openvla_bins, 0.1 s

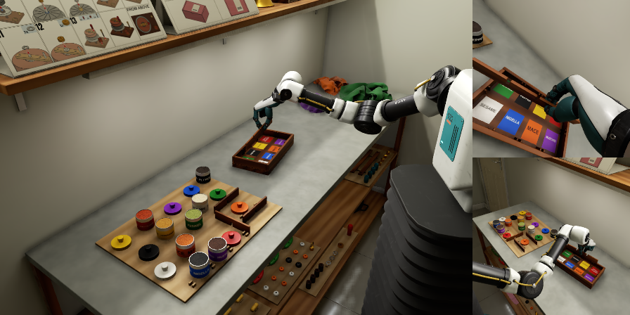R 109 -127 1558, 1 87 50, -90 -21 39, 1, tips 15 38 124, 24 54 125, 6 55 125, -10 43 56, -22 42 51. Base. Camera 792, -1 -87 -50

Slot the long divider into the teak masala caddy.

128 128 128 128 128 128 0 128 128 128 128 128 128 128 128 128 128 128 128 128 128 128 123 125 127
